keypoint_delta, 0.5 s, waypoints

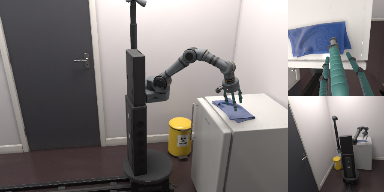R 598 731 1550, 32 93 18, 74 -13 -66, 80. Base. Camera 1678, 0 39 92, 100 1 0

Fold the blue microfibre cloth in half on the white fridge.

R488530475498501499525479547
